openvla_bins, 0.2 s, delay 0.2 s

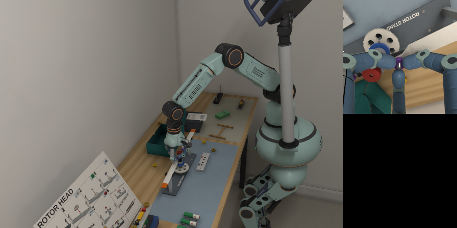R 21 208 1532, 6 88 48, -97 16 -18, 12, tips 0 -15 132, 11 6 133, -13 6 132. Base. Camera 1040, -6 -87 -48

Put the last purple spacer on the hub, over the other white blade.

127 119 124 128 128 128 39 128 125 128 132 130 128 125 130 128 128 128 128
